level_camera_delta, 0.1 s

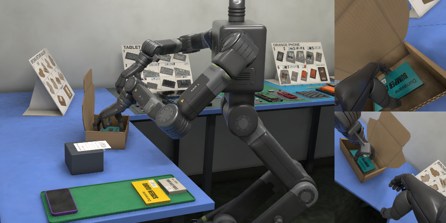R -148 480 1944, 0 100 0, -90 0 -43, 62, tips 15 8 124, 21 85 125, 4 85 125, -12 86 121, -27 88 109. L -212 593 1720, 0 100 0, 100 0 2, 75, tips 16 -1 125, 23 -91 125, 6 -91 125, -10 -43 56, -22 -42 51. Base. Camera 623, 1 28 96, 100 -4 0

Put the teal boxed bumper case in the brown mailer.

R500500500500500500499t500500500i500500500m500500500r500500500 L500512501500500500485t501485501i499508500m500507500r500500500l501500500 B500500500
